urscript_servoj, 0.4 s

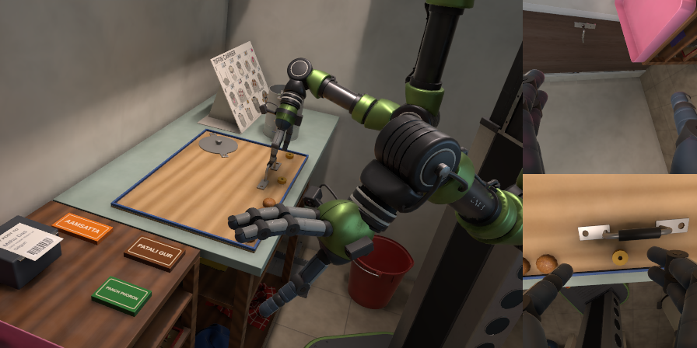R joints 47 -10 111 41 -106 81, 347 -396 120, 7 -5 -100, -49 -87 0, 78, tips 0 -48 146, 12 46 147, -12 48 147. L joints 11 -6 129 0 -92 0, 565 317 324, 92 19 -34, -33 -6 -94, 126, tips 0 75 145, 12 -74 147, -12 -74 147. Torso joints 749. Base. Camera 672 670 663, -22 -84 -49, -97 19 12
servoj([0.8135, -0.1825, 1.9447, 0.7148, -1.8437, 1.4082]) # right
rq_move(97) # right
set_thumb([0.000, -0.048, 0.146]) # right
set_index([0.012, 0.046, 0.147]) # right
set_middle([-0.012, 0.048, 0.147]) # right
servoj([0.1954, -0.1062, 2.2458, -0.0029, -1.6093, 0.0007]) # left
rq_move(0) # left
set_thumb([0.000, 0.075, 0.145]) # left
set_index([0.012, -0.074, 0.147]) # left
set_middle([-0.012, -0.074, 0.147]) # left
set_torso([0.749])
set_base([0.000, 0.000, 0.0000])

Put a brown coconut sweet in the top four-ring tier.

servoj([0.5022, -0.1776, 1.8429, 0.6960, -1.8334, 1.3679]) # right
rq_move(158) # right
set_thumb([0.000, -0.032, 0.146]) # right
set_index([0.012, 0.035, 0.147]) # right
set_middle([-0.012, 0.030, 0.147]) # right
set_base([0.000, 0.000, 0.0002])
